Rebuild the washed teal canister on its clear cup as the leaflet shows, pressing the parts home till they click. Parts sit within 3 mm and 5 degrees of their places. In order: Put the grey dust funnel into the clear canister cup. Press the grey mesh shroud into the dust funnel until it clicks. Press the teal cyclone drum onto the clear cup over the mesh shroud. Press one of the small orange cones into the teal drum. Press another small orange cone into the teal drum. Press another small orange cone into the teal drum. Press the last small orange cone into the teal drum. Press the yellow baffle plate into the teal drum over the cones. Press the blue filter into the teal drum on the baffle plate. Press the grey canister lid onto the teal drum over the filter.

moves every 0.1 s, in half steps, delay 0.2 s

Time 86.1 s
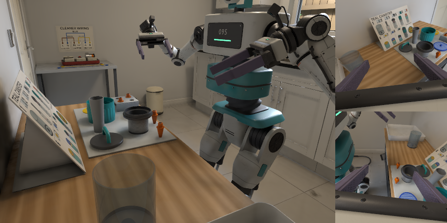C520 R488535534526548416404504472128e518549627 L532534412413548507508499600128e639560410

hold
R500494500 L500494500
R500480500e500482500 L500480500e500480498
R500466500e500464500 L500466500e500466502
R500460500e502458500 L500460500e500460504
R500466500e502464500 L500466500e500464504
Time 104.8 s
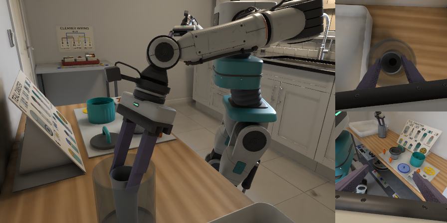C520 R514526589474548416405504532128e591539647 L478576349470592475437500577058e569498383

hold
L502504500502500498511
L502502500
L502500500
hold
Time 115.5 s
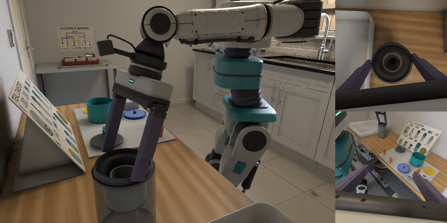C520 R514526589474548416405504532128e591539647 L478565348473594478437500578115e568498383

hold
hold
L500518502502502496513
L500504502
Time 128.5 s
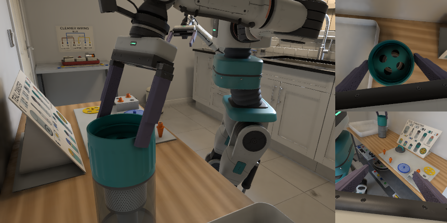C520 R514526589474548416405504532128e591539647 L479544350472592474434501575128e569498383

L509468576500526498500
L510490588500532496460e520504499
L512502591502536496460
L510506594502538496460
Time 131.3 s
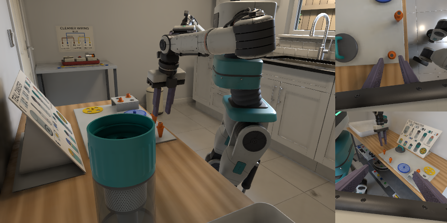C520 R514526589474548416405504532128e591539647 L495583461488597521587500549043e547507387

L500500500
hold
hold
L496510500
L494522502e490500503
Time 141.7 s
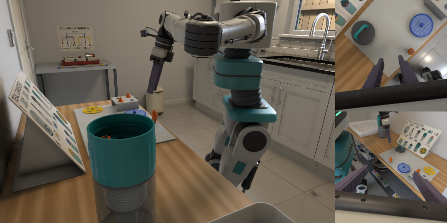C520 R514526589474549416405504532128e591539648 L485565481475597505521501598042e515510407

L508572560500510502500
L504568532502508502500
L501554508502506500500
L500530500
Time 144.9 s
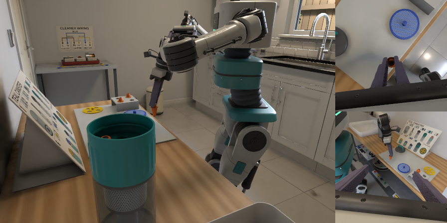C520 R514526589474548416405504532128e591539647 L484579495475596508529500596018e510518415

L501434420500490498500
L500438414498490498500
L500442412498490500500
L500444412498490500500
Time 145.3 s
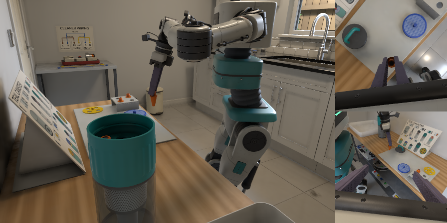C520 R514526589474548416405504532128e591539647 L484564478475597506523500597018e520509402

L500446410500490500500
L502450408500490498500
L502452406498488498500
L499454404498488500500
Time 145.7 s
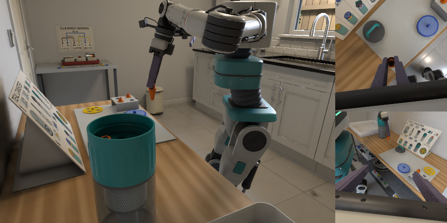C520 R514526589474548416405504532128e591539647 L484552458474596504515500599018e536503391

L499458404498490500500
L501460402500490500500
L501462402500490500500
L501466400498490500500
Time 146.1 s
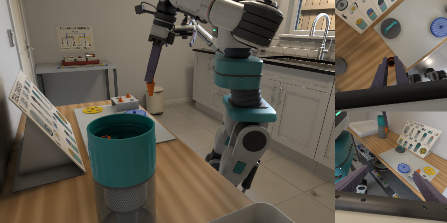C520 R514526589474548416405504532128e591539647 L485541434474596502506500600018e553500385

L499468400498490500500
L499470398498490500500
L501474396498488500500
L501478396498488500500
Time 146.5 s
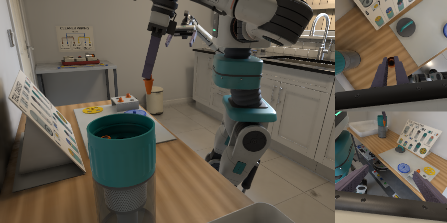C520 R514526589474548416405504532128e591539647 L485534412474596500499500600018e564498383

L501480396498490500500e518502497
L501482396498490500500e510506497
L501484396498490500500
L501486396498490500500
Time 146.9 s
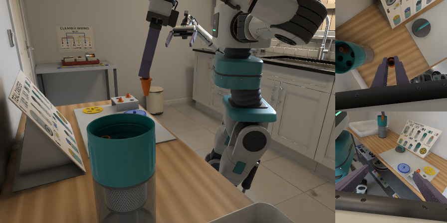C520 R514526589474548416405504532128e591539647 L485530393474597498492500600018e569499383

L501490396498488500500
L501492394498488500500
L501494394498490500500
L499496400498490500500
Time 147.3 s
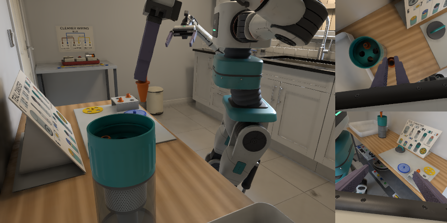C520 R514526589474548416405504532128e591539647 L486528370474597496484499599018e568498383

L499498422496492500500
L498500446496494500500
L498500472
hold
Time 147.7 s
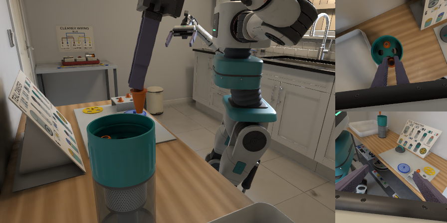C520 R514526589474548416405504532128e591539647 L486527352475597495479500598018e563498383

hold
L500500500
L500504500
L500518500
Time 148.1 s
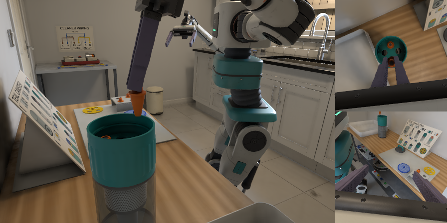C520 R514526589474548416405504532128e591539647 L486527351475596494478501598018e563498383

L500536500
L500560498500502500500
L500576498
L500574500502502502500
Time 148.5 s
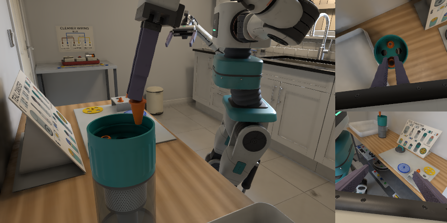C520 R514526589474548416405504532128e591539647 L486535351475597494479501598018e566498383

L500564500502502502500
L500554500
L500546500e508506497
L500540500
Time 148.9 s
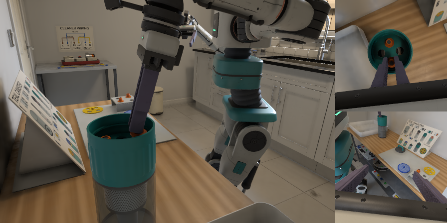C520 R514526589474548416405504532128e591539647 L486551351474597495480500598018e571498383

L500530500
L500528500
hold
hold
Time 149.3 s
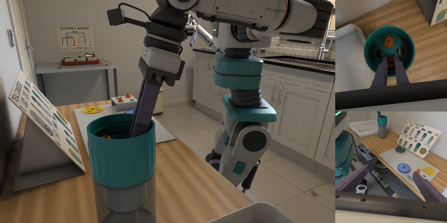C520 R514526589474548416405504532128e591539647 L486553351472596494480500598018e573498383

L500514500500502496510
L500502500500502496508
L500500500
L500500500500500498500
L500498500500500498500
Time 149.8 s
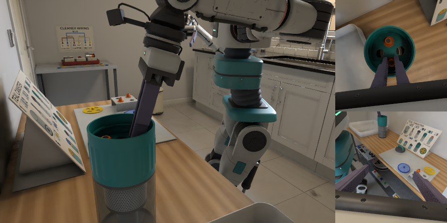C520 R514526588474548416405504532128e591539647 L486553351474596494480500598029e572498383

hold
hold
hold
L500474500
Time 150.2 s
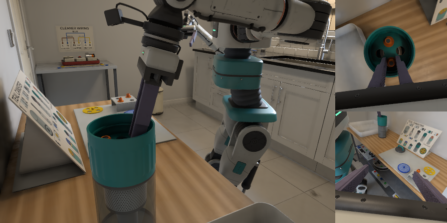C520 R514526589474548416405504532128e591539647 L486553351474596494480500598026e572498383

L500448502500500500516
L497424514
L492416531500502500500
L484442563500506500500
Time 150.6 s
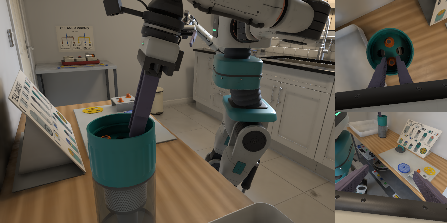C520 R514526589474548416405504532128e591539647 L486546351474596494480500598027e570498383

L478480594500508500500
L475500610500510500500
L474502612502512502500
L474506612502512502500
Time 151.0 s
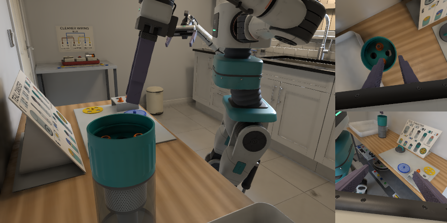C520 R514526589474548416405504532128e591539647 L481536370474596495486501599042e568498383

L474512612502510500500
L473516610502510500500
L475518608502512502500
L475522608502512502500
